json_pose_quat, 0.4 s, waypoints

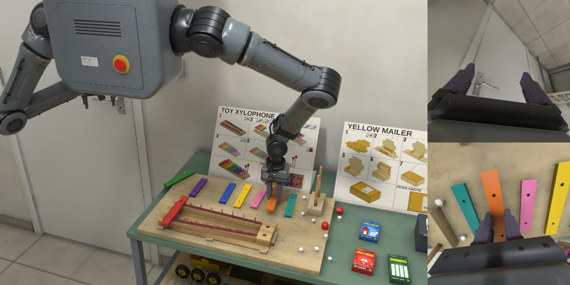R 307 -373 52, 0 0 -100, -4 100 0, 25. L 348 365 313, 39 27 -88, -57 82 0, 94. Base. Camera -972 -651 944, 83 33 -46, 36 -93 -3
{"right": {"position": [0.307, -0.373, 0.052], "rotation": [0.001, -0.020, 1.000, -0.001], "gripper": 0.025}, "left": {"position": [0.348, 0.365, 0.313], "rotation": [0.235, -0.287, 0.926, 0.075], "gripper": 0.094}, "base": [0.000, 0.000, 0.000]}

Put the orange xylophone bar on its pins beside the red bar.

{"right": {"position": [0.268, -0.320, 0.095], "rotation": [0.002, -0.015, 1.000, -0.001], "gripper": 0.000}}
